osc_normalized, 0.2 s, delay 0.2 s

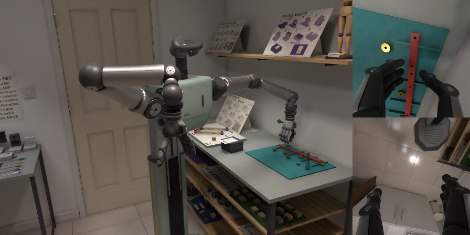R 379 -346 374, 0 -1 -100, 0 100 -1, 126, tips 0 -75 145, 23 74 147, 0 74 147, -23 74 147. L 245 782 83, -2 -4 -100, 24 97 -4, 31, tips 0 26 144, 23 -23 146, 0 -23 146, -23 -23 146. Base. Camera 1135 -980 800, -73 63 -27, 66 75 -5

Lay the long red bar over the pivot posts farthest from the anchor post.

[0.000, 0.000, 0.000, 0.000, 0.000, 0.000, -1.00, 0.000, 0.000, 0.000, 0.000, 0.000, 0.000, 0.000, 0.000, 0.000, 0.000, 0.000, 0.000, -0.019, 0.003, -0.065, 0.000, 0.000, 0.000, 0.46, 0.000, 0.000, 0.000, 0.000, 0.000, 0.000, 0.000, 0.000, 0.000, 0.000, 0.000, 0.000, 0.000, 0.000, 0.000]
